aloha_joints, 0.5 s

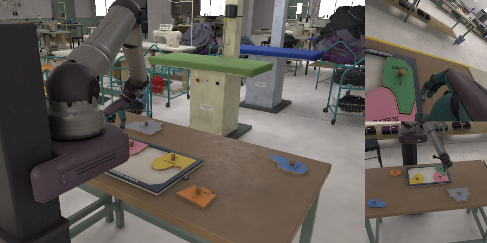R joints -22 64 9 72 25 67 -135, 449 305 80, -2 0 -100, -85 53 2, 34, tips 15 22 125, 24 71 126, 6 71 125, -10 40 66, -21 39 59. Torso joints 764. Base. Camera -372 -614 554, 77 54 -33, 58 -81 1
[-0.378, 1.111, 0.165, 1.264, 0.443, 1.176, -2.358, 0.36, 0.015, 0.022, 0.125, 0.024, 0.071, 0.126, 0.006, 0.071, 0.125, -0.010, 0.040, 0.066, -0.021, 0.039, 0.059, 0.764, 0.000, 0.000, 0.000]

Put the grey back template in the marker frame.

[-0.320, 1.150, 0.143, 1.168, 0.669, 0.937, -1.993, 0.36, 0.015, 0.022, 0.125, 0.024, 0.071, 0.126, 0.006, 0.071, 0.125, -0.010, 0.040, 0.066, -0.021, 0.039, 0.059, 0.764, 0.000, 0.000, 0.000]
